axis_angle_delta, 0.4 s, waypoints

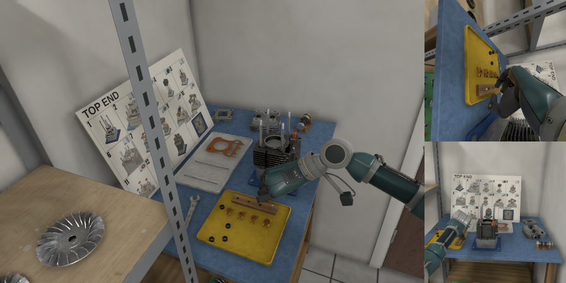R 374 -350 841, 48 -24 -84, 63 77 14, 8, tips 18 31 106, 18 63 108, 6 43 74, -10 40 66, -21 39 60. Base. Camera 206 216 1443, 41 -72 -57, -90 -43 -10

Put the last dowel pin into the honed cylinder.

position: -0.2 0.3 -0.5; rotation: 0.42 0.51 -0.75 0.3; gripper: 0.8; thumb: 0.0 0.0 0.0; index: 0.0 -0.1 0.0; middle: 0.0 0.0 0.0; ring: 0.0 0.0 0.0; little: 0.1 0.0 0.0
base: 0.0 0.0 0.0
